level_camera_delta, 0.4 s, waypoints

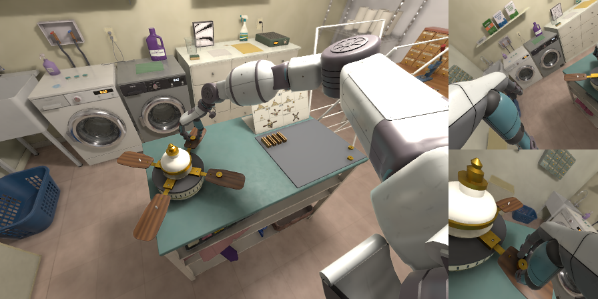R -156 562 631, 1 100 1, -100 0 3, 25, tips 21 35 153, 33 80 154, 8 79 154. L -592 127 59, 0 100 0, 42 0 -91, 119, tips 21 14 152, 30 -130 154, 6 -130 154. Base. Head -25 46. Camera 685, 0 72 69, 100 0 0

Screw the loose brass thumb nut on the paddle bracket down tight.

R499500501499421500505t500498500i500502500m500504500 L499500500500500500500 B500500500 E500500
